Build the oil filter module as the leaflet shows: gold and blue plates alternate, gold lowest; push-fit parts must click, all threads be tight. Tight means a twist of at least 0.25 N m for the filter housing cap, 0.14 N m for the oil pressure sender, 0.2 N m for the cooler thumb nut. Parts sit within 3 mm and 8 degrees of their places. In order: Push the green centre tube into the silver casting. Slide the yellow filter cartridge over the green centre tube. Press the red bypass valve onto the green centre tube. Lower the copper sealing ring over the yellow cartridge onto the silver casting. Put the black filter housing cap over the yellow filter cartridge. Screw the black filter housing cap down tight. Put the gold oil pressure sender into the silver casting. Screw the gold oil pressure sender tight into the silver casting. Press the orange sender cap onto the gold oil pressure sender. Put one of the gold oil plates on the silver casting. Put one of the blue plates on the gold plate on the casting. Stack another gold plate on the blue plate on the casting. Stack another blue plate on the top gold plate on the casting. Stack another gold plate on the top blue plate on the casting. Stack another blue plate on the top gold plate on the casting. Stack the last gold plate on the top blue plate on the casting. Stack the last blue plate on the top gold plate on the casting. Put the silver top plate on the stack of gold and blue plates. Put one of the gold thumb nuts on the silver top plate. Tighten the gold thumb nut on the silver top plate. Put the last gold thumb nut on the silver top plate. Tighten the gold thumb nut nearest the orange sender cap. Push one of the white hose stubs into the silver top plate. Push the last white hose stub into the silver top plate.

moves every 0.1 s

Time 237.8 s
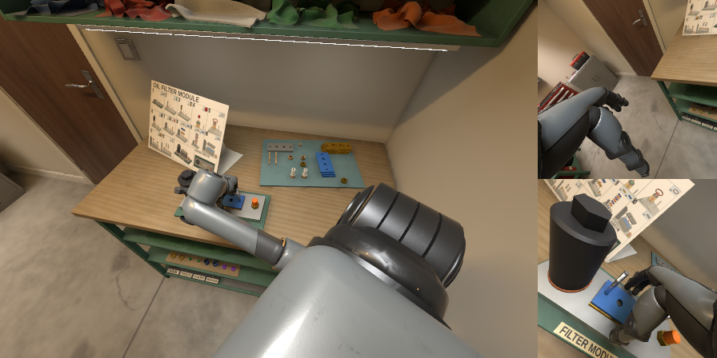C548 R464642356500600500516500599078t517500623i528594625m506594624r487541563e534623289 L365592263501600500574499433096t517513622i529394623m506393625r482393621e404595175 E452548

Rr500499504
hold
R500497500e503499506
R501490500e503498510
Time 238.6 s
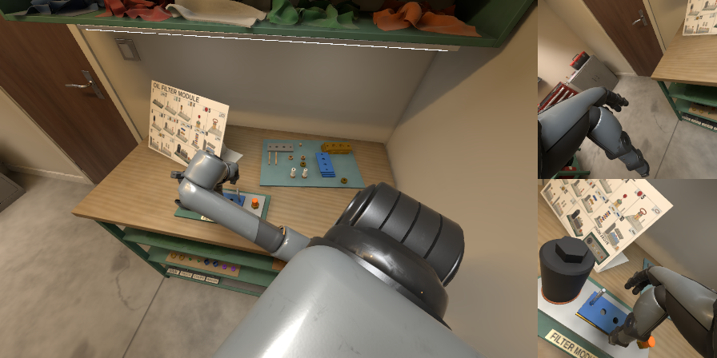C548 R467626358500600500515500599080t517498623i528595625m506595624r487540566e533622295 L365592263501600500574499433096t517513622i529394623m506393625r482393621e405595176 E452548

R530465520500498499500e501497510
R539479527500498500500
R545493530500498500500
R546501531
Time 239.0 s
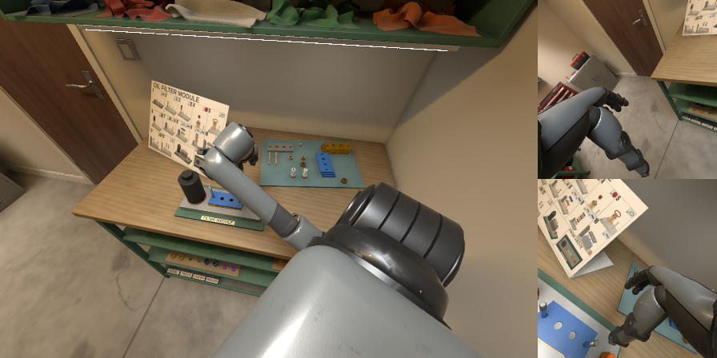C548 R484619370500600500512500599080t517498623i528595625m506595624r487540566e537621298 L365592263501600500574499433096t517513622i529394623m506393625r482393621e404595175 E452548

R546506531501499500500
R546507531501498500500
R546507531e526496501
R546507531500499500500e524495503
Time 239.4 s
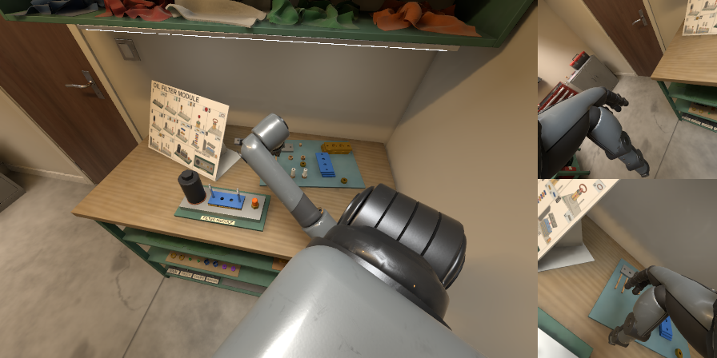C548 R504621384500600500510500599080t517498623i528595625m506595624r487540566e548620298 L365592263501600500574499433096t517513622i529394623m506393625r482393621e405595176 E452548

R546507531500499500500e521494503
R545506531501498500500
R546507531
R546507531501499499500
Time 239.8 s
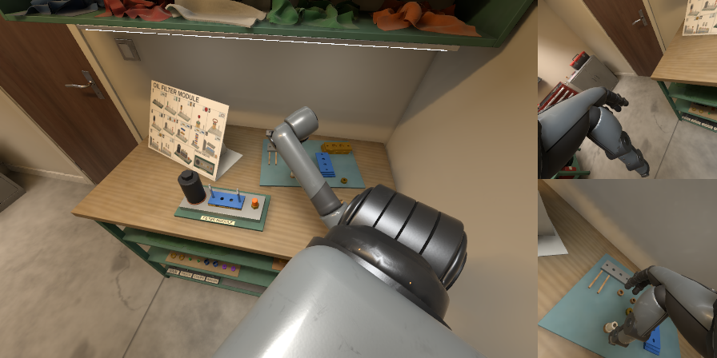C548 R524624397500600500508500600080t517498623i528595625m506595624r487540566e556617300 L365592263501600500574499433096t517513622i529394623m506393625r482393621e404595175 E452548

R545507531501499499500
R545507531501498500500
R546507532
R546507531500499500500
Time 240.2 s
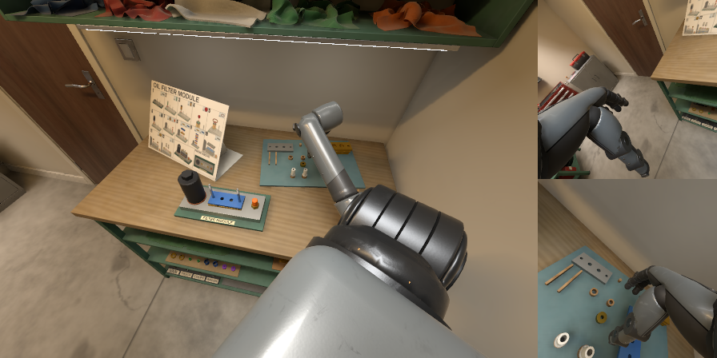C548 R544627411500600500505500600080t517498623i528595625m506595624r487540566e562613304 L365592263501600500574499433096t517513622i529394623m506393625r482393621e404595175 E452548

R546507531500498500500
R545507531
R545508531501499499500
R545508532501499499500
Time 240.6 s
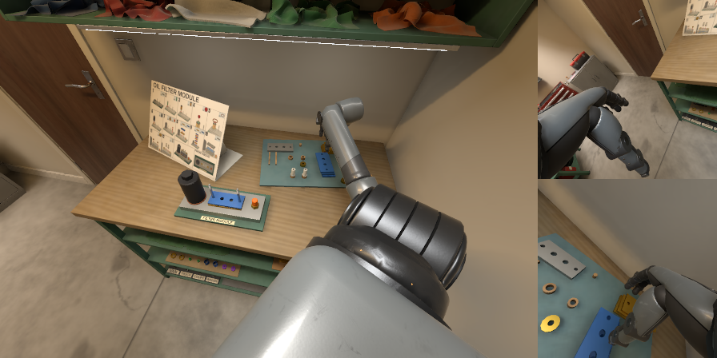C548 R564631424500600499503501600080t517498623i528595625m506595624r487540566e566606313 L365592263501600500574499433096t517513622i529394623m506393625r482393621e404595175 E452548

R544509530501498500500
R540510528
R532511522501499499500
R521512515
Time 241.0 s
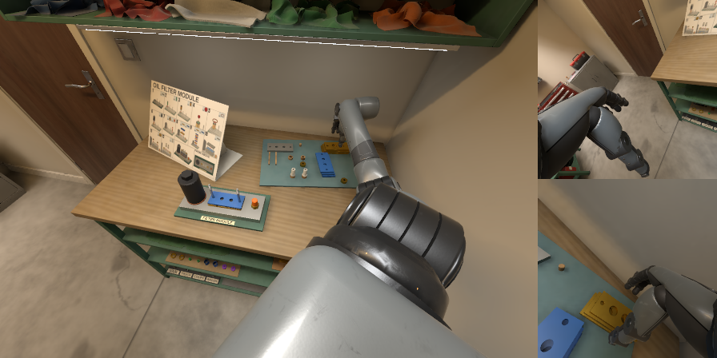C548 R580635435500600500501500600080t517498623i528595625m506595624r487540566e568596322 L365592263501600500574499433096t517513622i529394623m506393625r482393621e404595175 E452548

R511510508
R504506503
R501502501
hold
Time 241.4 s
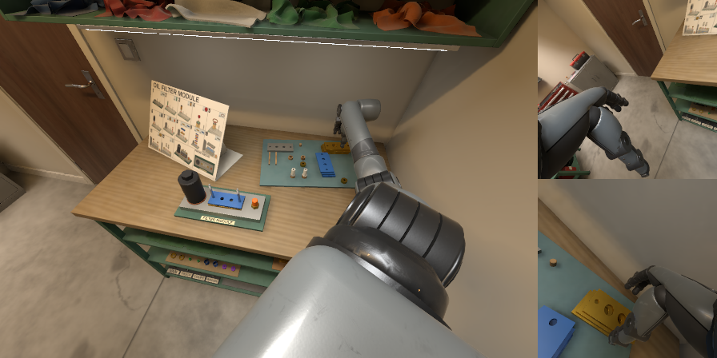C548 R582637437500600500501500600080t517498623i528595625m506595624r487540566e567594325 L365592263501600500574499433096t517513622i529394623m506393625r482393621e404595175 E452548

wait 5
R500500499
hold
hold
hold
R500504499t500506500i500495500m500495500
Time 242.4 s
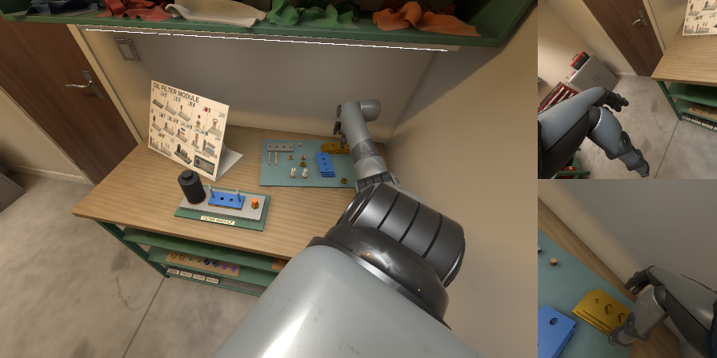C548 R582637436500600500501500600080t517498623i528595625m506595624r487540566e567595325 L365592263501600500574499433096t517513622i529394623m506393625r482393621e404595175 E452548

R500509498
R500513497t500506500i500495500m500495500
R500514497t500506500i500495500m500495500
R500514498t500506500i500495500m500495500
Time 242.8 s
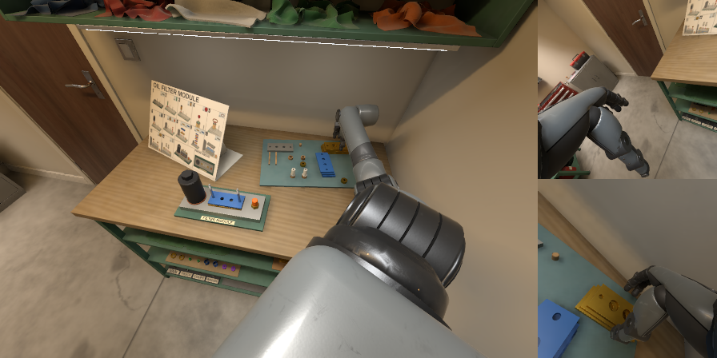C548 R582642435500600500501500600067t517505623i527588625m506589624r487540566e567596324 L365592263501600500574499433096t517513622i529394623m506393625r482393621e404595175 E452548

R500513499t500505500i500495500m500495500
R500509500t500505500i500495500m500495500
R500506500t500505500i500495500m500495500
R499503501i500495500m500495500
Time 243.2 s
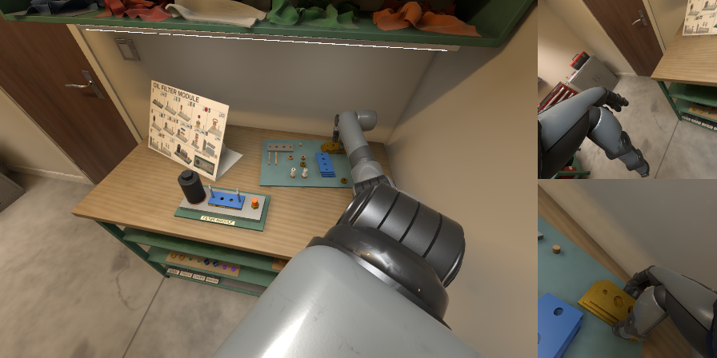C548 R582646435500600500501500600054t517512623i527582625m506583624r487540566e566597324 L365592263501600500574499433096t517513622i529394623m506393625r482393621e404595175 E452548

Rt500499500i500495500m500495500
Ri500495500m500495500
Rt500504500i500499500m500499500
Rt501515499i500496499m500497499r500501498
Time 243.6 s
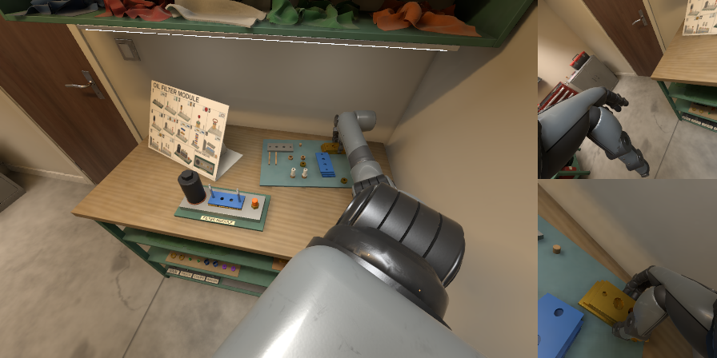C548 R582647435500600500501500600052t517510623i526578625m506578624r487540566e566597324 L365592263501600500574499433096t517513622i529394623m506393625r482393621e404595175 E452548

Rt501525497i499492499m500493498r500500497
Rt502525496i499490499m500490498r500500497
Rt502525495i499487498m500488497r500500497
Rr500500497
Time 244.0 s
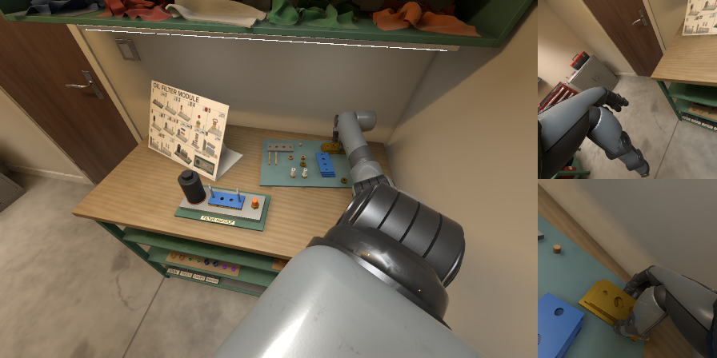C548 R582647435500600500501500600048t517514623i526579625m506579624r487540563e566597324 L365592263501600500574499433096t517513622i529394623m506393625r482393621e404595176 E452548

Rr500500497
Rr500500497
hold
R500499500r500501498
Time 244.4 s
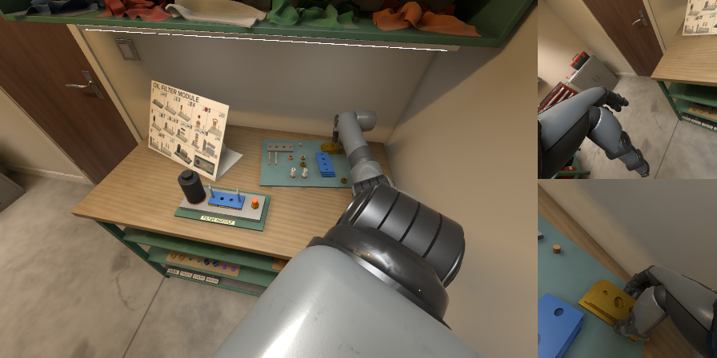C548 R582647435500600500501500600048t517514623i526579625m506579624r487540559e566597324 L365592263501600500574499433096t517513622i529394623m506393625r482393621e404595175 E452548

R500494499
R498488498
R488483492r500501499
R478481484500501500500
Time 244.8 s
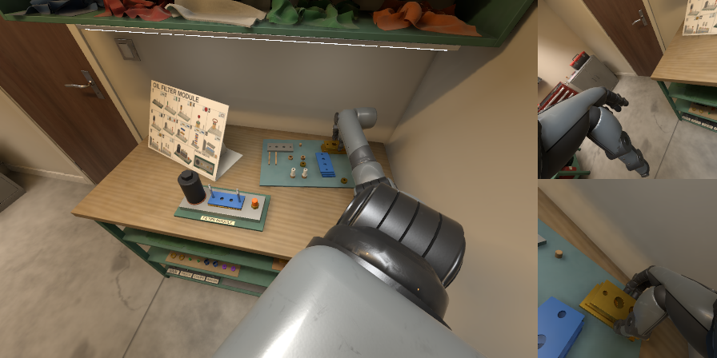C548 R580643434500600500501500600048t516514623i526579625m506579624r487542558e567598321 L365592263501600500574499433096t517513622i529394623m506393625r482393621e404595175 E452548

R468482477500502500500
R461485473
R457488471499502500500
R457490471499502501500
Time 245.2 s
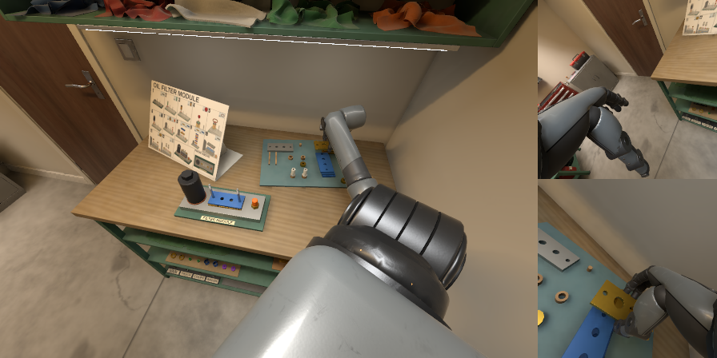C548 R564636423501600501503499600048t516514623i526579625m506579624r487542557e566607311 L365592263501600500574499433096t517513622i529394623m506393625r482393621e404595175 E452548

R457491471499502501500e494515480
R457491470499502500500e493513482
R457491470499502500500e490512484
R456490471499502500500e488511487
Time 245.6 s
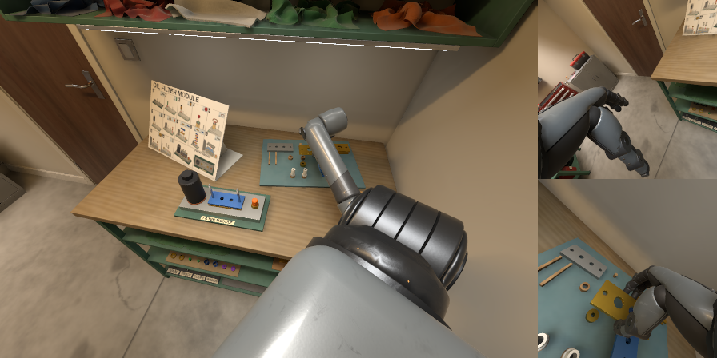C548 R546632410500600501507499600048t516514623i526579625m506579624r487542557e563613303 L365592263501600500574499433096t517513622i529394623m506393625r482393621e404595175 E452548

R456491471499502500500
R456491471
R456491471499502500500
R456490470
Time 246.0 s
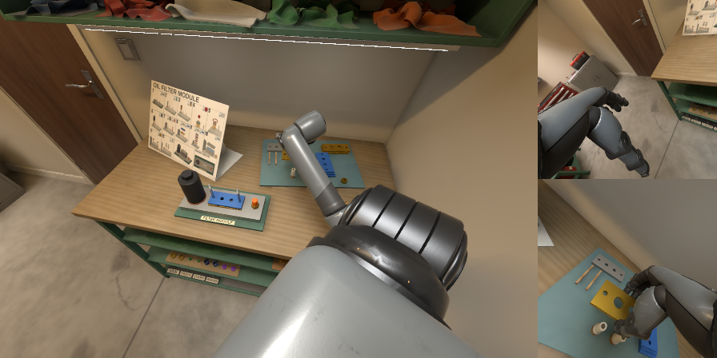C548 R527628398500600500510499600048t516514623i526579625m506579624r487542557e557617298 L365592263501600500574499433096t517513622i529394623m506393625r482393621e404595175 E452548

R456490470500502501500
R456491471500502501500
R456491471499502500500
R456491471e482503501
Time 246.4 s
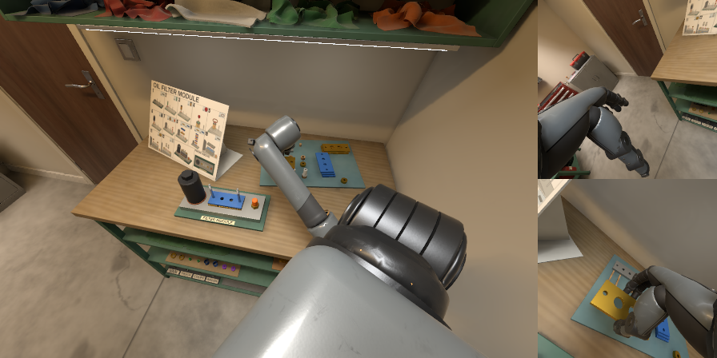C548 R508624385500600501513499599048t516514623i526579625m506579624r487542557e549620295 L365592263501600500574499433096t517513622i529394623m506393625r482393621e404595175 E452548

R456491471499502500500e482503502
R457491472
R457491472500502500500
R457491471
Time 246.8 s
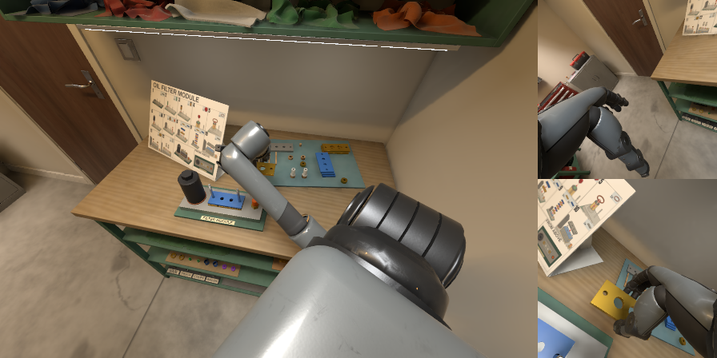C548 R492621374500600501515499599048t516514623i526579625m506579624r487542557e540621296 L365592263501600500574499433096t517513622i529394623m506393625r482393621e404595175 E452548

R457491471499502500500
R458492471
R461495473499501500500
R467499478500501500500
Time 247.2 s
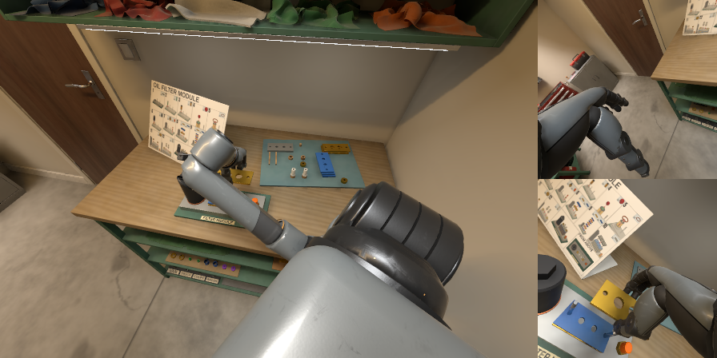C548 R472618361500600500518500598048t516514623i526579625m506579624r487542557e528621296 L365592263501600500574499433096t517513622i529394623m506393625r482393621e404595175 E452548

R477504485500501500500e488499498
R487508491e496500498
R495507496
R499503499499500501500
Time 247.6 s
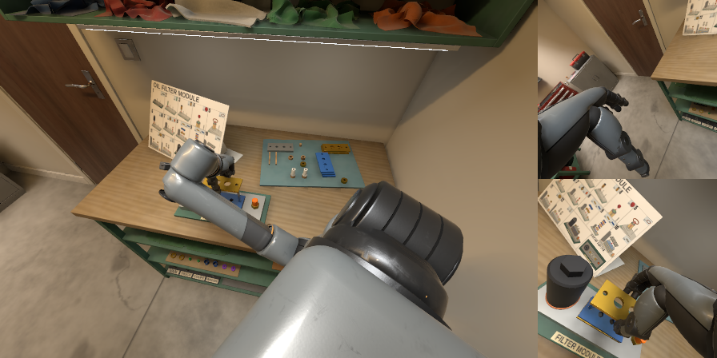C548 R464620356501600501519499598048t516514623i526579625m506579624r487542557e525621294 L365592263501600500574499433096t517513622i529394623m506393625r482393621e404595175 E452548

hold
hold
R500504500
R500509499
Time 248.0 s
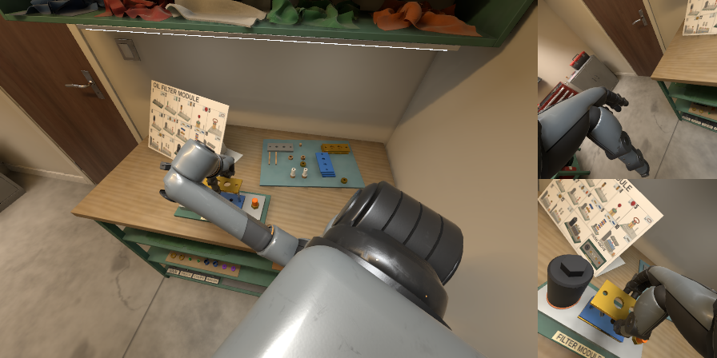C548 R464621356500600500519500598048t516514623i526579625m506579624r487542557e525621294 L365592263501600500574499433096t517513622i529394623m506393625r482393621e404595176 E452548

R500508499
R500504500
R500502501
hold
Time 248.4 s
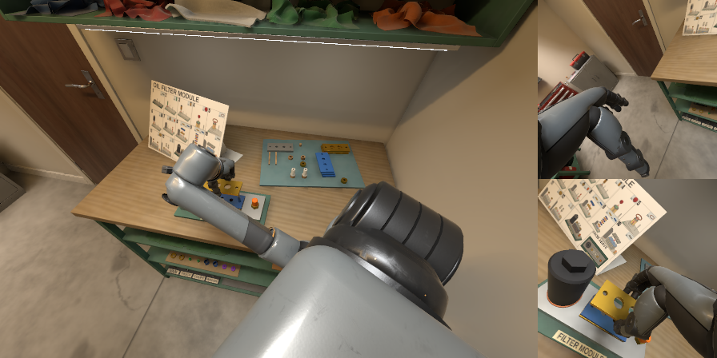C548 R464623356500600500519500598048t516514623i526579625m506579624r487542557e526622293 L365592263501600500574499433096t517513622i529394623m506393625r482393621e404595175 E452548

R501501500
R501500499
R500500498
hold
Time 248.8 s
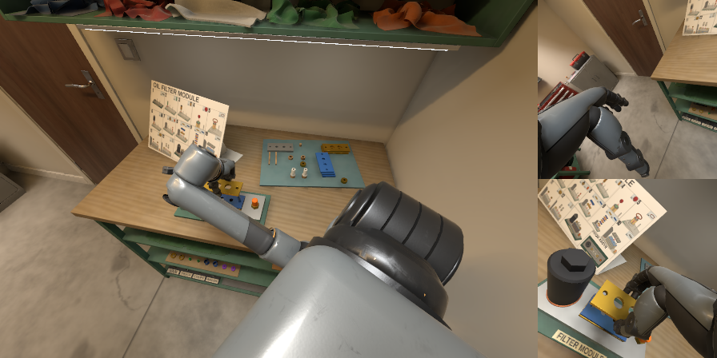C548 R464624356500600500519500598048t517514623i526579625m506579624r487542557e526622293 L365592263501600500574499433096t517513622i529394623m506393625r482393621e404595175 E452548

R498501500
hold
R500500500
R501500501
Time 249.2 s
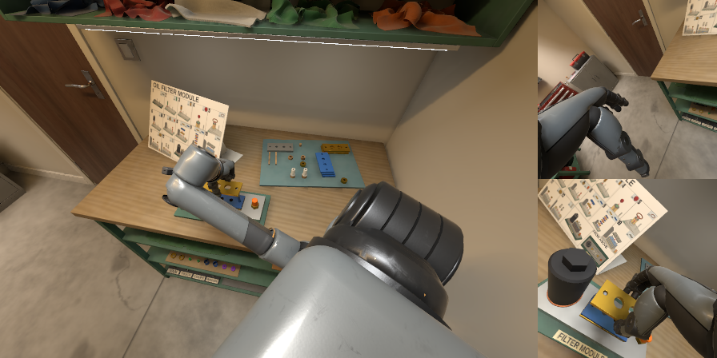C548 R464624356500600500519500598048t516514623i526579625m506579624r487542557e526622293 L365592263501600500574499433096t517513622i529394623m506393625r482393621e404595175 E452548

R501501500
R500501499
hold
R500500500
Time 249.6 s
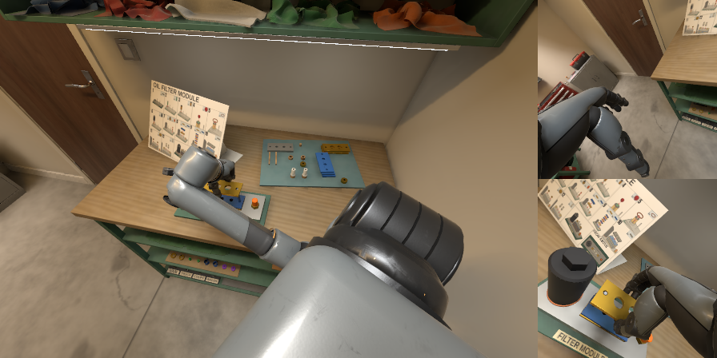C548 R464625356500600500519500598048t516514623i526579625m506579624r487542557e526622292 L365592263501600500574499433096t517513622i529394623m506393625r482393621e404595175 E452548

hold
hold
R500506500
R500513500t503524495r500501499
R500519500
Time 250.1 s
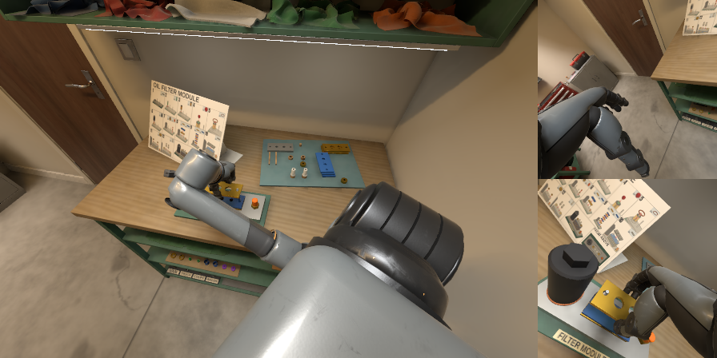C548 R464627356500600500519500598048t516514623i526579625m506579624r487542557e527622291 L365592263501600500574499433096t517513622i529394623m506393625r482393621e404595175 E452548

R501522500e511502495
R500525500e515501500
R500524500e517499506
R500517500e514498507
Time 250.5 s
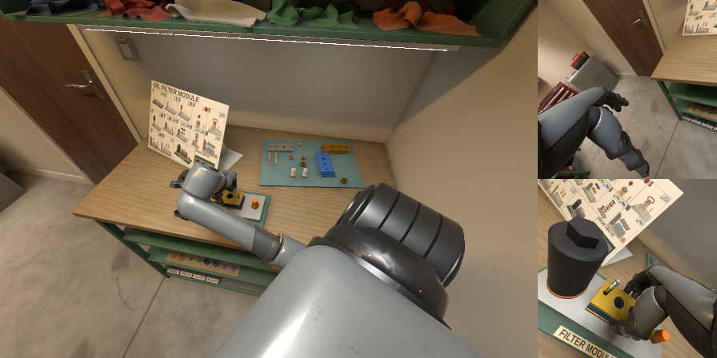C548 R464638356500600500519500598048t517514623i526579624m506579624r486543556e533623291 L365592263501600500574499433096t517513622i529394623m506393625r482393621e404595175 E452548

R500510500e509499506
R500504499e505500504
hold
R500500500
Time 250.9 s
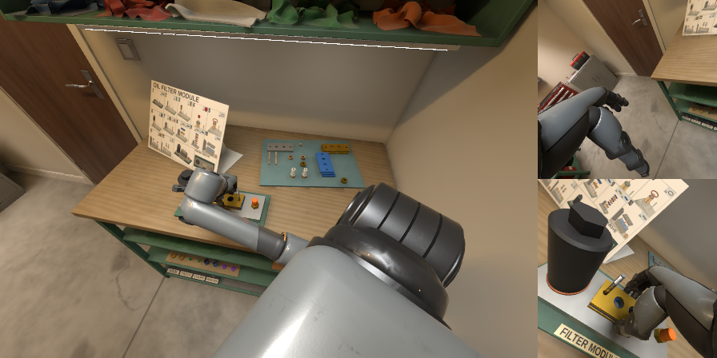C548 R464640356500600500519500598048t517514623i526579624m506579624r486543556e536622293 L365592263501600500574499433096t517513622i529394623m506393625r482393621e404595175 E452548

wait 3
Rt501512499i500493500m500494499
Rt501500500i500499500m500499500
R500499500t500499500i500501500m500501500
Rt500499500i500502500m500502500
Rt500499500i500502500m500502500
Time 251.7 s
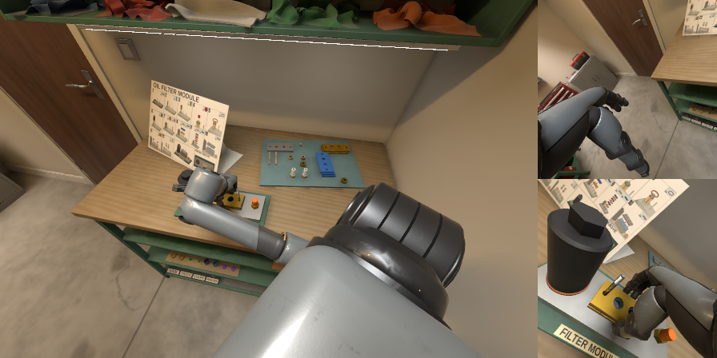C548 R464640356500600500519500598053t517511623i527581625m506581624r486543556e535622293 L365592263501600500574499433096t517513622i529394623m506393625r482393621e404595175 E452548

Rt500498500i500503500m500503500
Rt500492500i501508500m500508500r500498504
Rt500488500i501513500m500513500r500497506
Rt500489500r500498507
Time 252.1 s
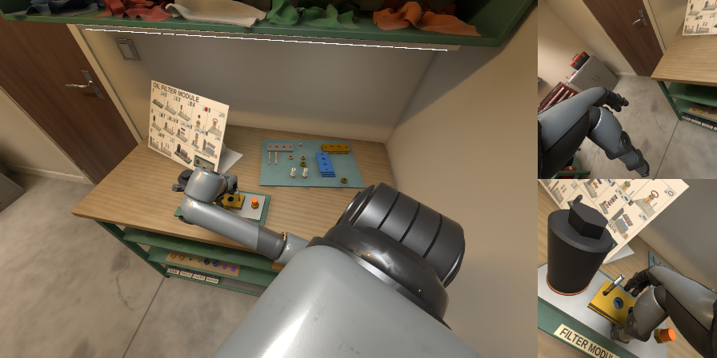C548 R464640356500600500519500598073t517502624i528592625m506592625r487540561e535622293 L365592263501600500574499433096t517513622i529394623m506393625r482393621e404595175 E452548

Rr500499506
Rr500500504
hold
R500497500r500500501
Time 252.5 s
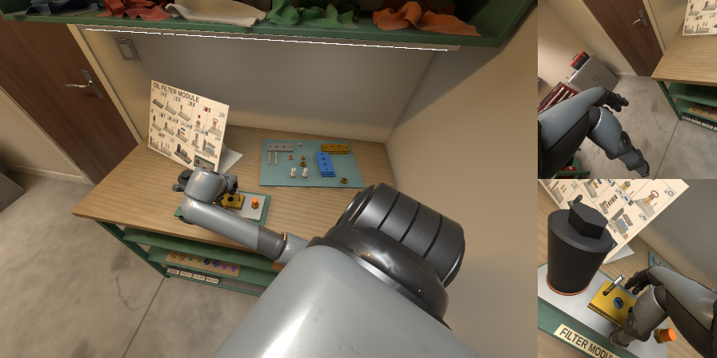C548 R464640356500600500519500598081t517498623i528595625m506595624r487540566e535622293 L365592263501600500574499433096t517513622i529394623m506393625r482393621e404595176 E452548

R500491500r500500501
R501481501500503500500
R504469503500508500500
R510464509500511500500
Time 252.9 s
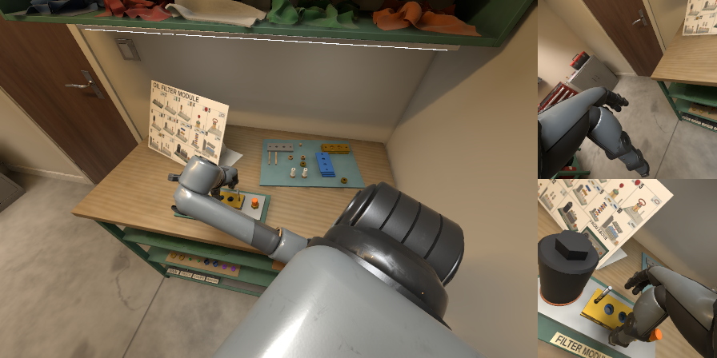C548 R465630357500600500527500596081t517498623i528595625m506595624r487540567e532622295 L365592263501600500574499433096t517513622i529394623m506393625r482393621e404595176 E452548

R519466519500514500500
R528476528500516499500e487495510
R535488533500516499500e492497506
R538498534500516500500
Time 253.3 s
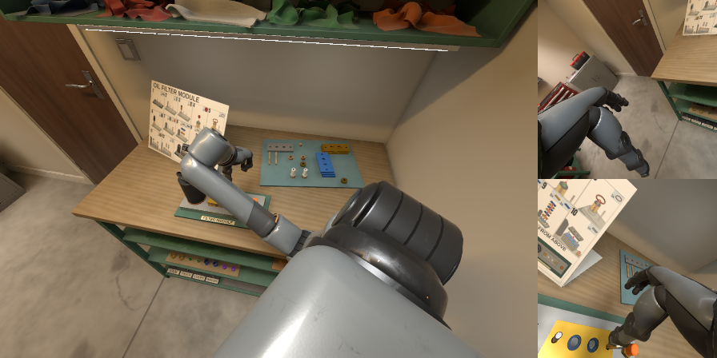C548 R478622369500600500548500588081t517498623i528595625m506595624r487540567e526620299 L365592263501600500574499433096t517513622i529394623m506393625r482393621e405595175 E452548

R540503534500517500500
R540505533501517499500
R541507532501516499500
R542507531500516500500e499498506
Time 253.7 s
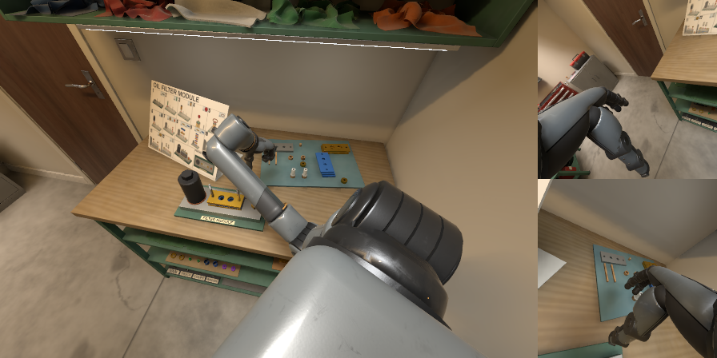C548 R496624384500600500568500573081t517498623i528595625m506595624r487540567e528619303 L365592263501600500574499433096t517513622i529394623m506393625r482393621e404595175 E452548

R543507529500516500500e498497506
R544507526501516499500e501496508
R546506524501517499500e498496507
R547506522501517500500e496496508
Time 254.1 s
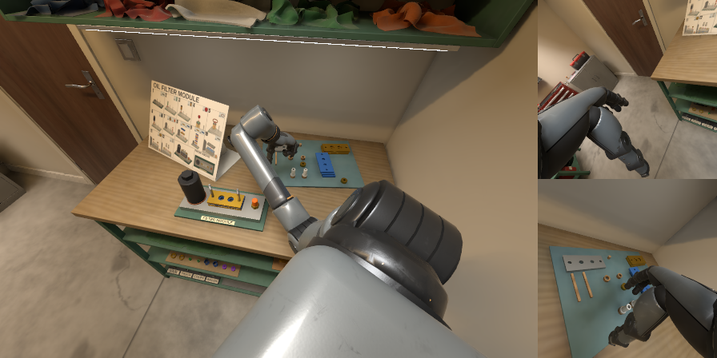C548 R515627395500600500584500554081t517498623i528595625m506595624r487540567e527617306 L365592263501600500574499433096t517513622i529394623m506393625r482393621e404595175 E452548

R547507520500516500500e495496509
R548507519500516499500e499495511
R549507517501517499500
R550507515501517499500
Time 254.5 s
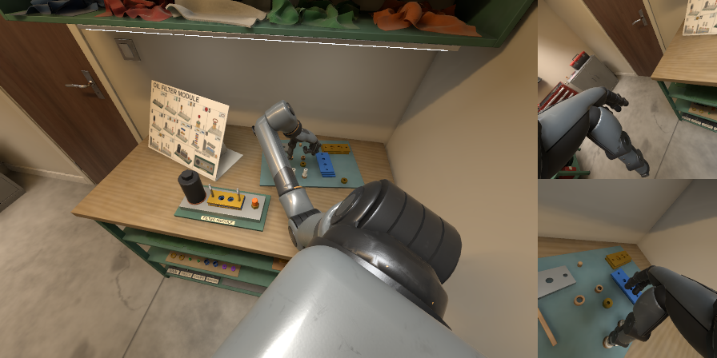C548 R537630402500600500595500531081t517498623i528595625m506595624r487540567e527615311 L365592263501600500574499433096t517513622i529394623m506393625r482393621e405595175 E452548

R550508514500516499500
R547508512500515500500
R543509510501514500500
R534510508501512499500
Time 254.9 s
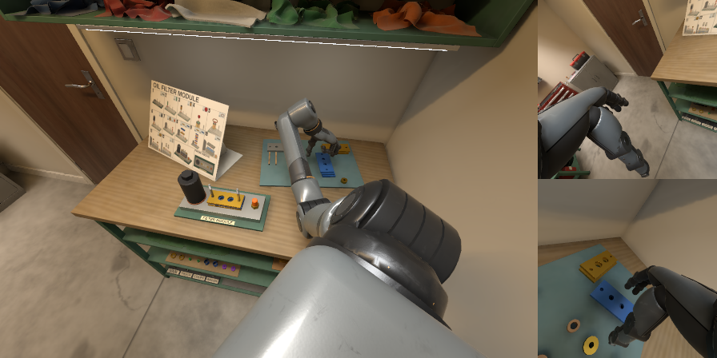C548 R556634407500600500600500509081t517498623i528595625m506595624r487540567e532611318 L365592263501600500574499433096t517513622i529394623m506393625r482393621e404595175 E452548

R523511506500508499500
R513509503500505500500
R505505501
R501501500501501499500
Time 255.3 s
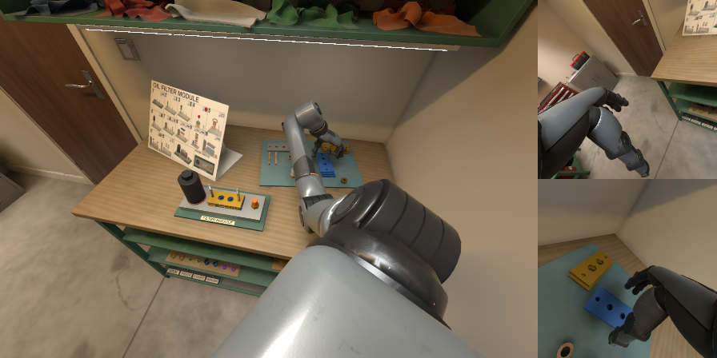C548 R561637409500600500600500503081t517498623i528595625m506595624r487540567e533610320 L365592263501600500574499433096t517513622i529394623m506393625r482393621e404595175 E452548

hold
R500500499500500500500
hold
hold
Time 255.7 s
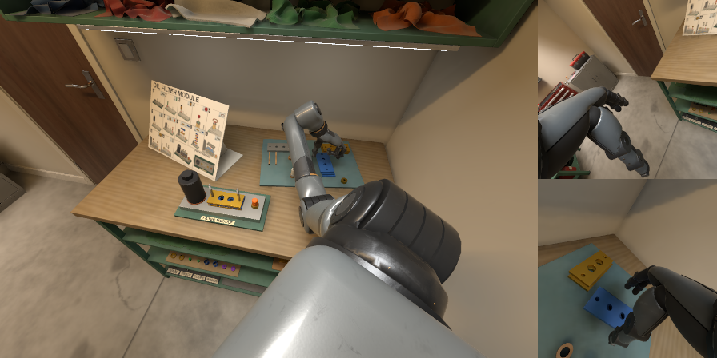C548 R561637409500600500600500503081t517498623i528595625m506595624r487540567e534610320 L365592263501600500574499433096t517513622i529394623m506393625r482393621e404595175 E452548

R500505501t500506500i500495500m500495500
R500510501
R500512501500499500500t500506500i500495500m500495500
R500513502t500505500i500495500m500495500
